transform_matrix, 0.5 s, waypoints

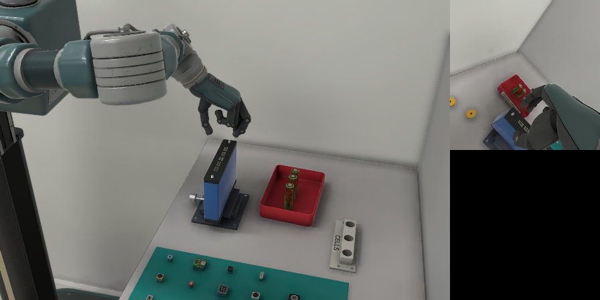R 437 74 977, 0 0 -100, 98 20 0, 43, tips 15 18 124, 24 76 125, 6 76 125, -10 41 65, -21 39 59. Base. Camera 655 -917 1568, -18 83 -54, 98 21 0
matrix: -0.196 0.981 0.002 0.437 0.981 0.196 0.001 0.074 0.001 0.002 -1.000 0.977; gripper: 0.043; thumb: 0.015 0.018 0.124; index: 0.024 0.076 0.125; middle: 0.006 0.076 0.125; ring: -0.010 0.041 0.065; little: -0.021 0.039 0.059
base: 0.000 0.000 0.000

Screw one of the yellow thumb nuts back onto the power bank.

matrix: -0.504 0.864 0.014 0.424 0.864 0.503 0.009 0.152 0.001 0.017 -1.000 0.925; gripper: 0.044; thumb: 0.015 0.017 0.124; ring: -0.010 0.041 0.066; little: -0.021 0.040 0.059
